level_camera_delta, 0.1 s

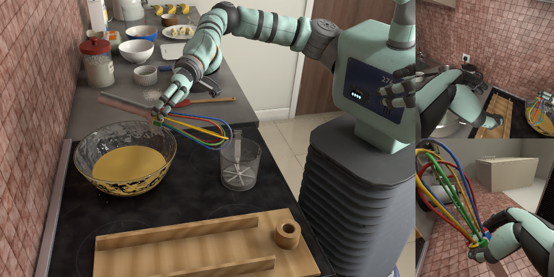R -96 390 615, -59 60 -54, 10 -61 -79, 35, tips 13 13 105, 18 60 105, 4 63 105. L 253 230 441, -66 54 52, 60 -5 80, 53, tips 13 -7 104, 18 -72 105, 3 -72 105. Base. Camera 657, 0 59 81, 100 0 0

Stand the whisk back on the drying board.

R552503479485494464485t502526494i500484496m500491498 L500500500500500500501t500500500i500500500m500499500 B500500500
